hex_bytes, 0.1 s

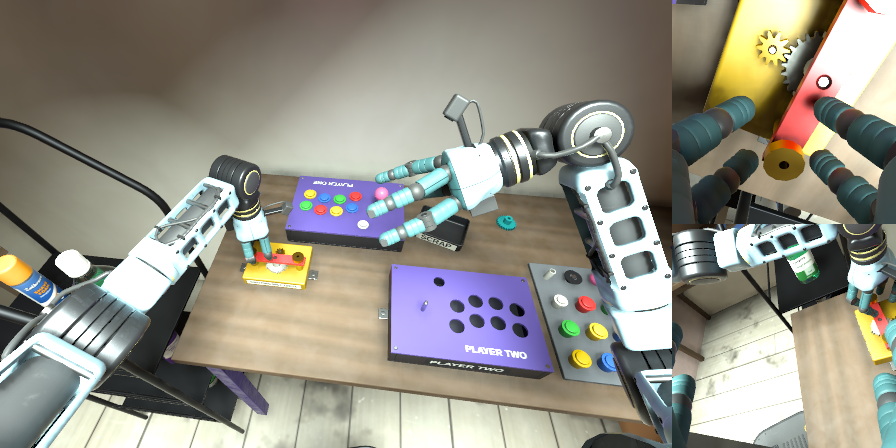R 66 302 283, -89 45 -4, 19 44 88, 112, tips 19 -66 131, 19 66 131, -19 66 131, -19 -66 131. L -178 600 421, -1 100 1, 31 1 -95, 32, tips 19 24 131, 19 -24 131, -19 -24 131, -19 24 131. Base. Head -7 50. Camera 681, 0 77 64, 100 0 0

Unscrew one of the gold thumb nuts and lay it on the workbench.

8008008008008008000008008008008008008008008008008008008007FA83B8017FF7FFA98B56800800800800800800800800800800800800800800800800800
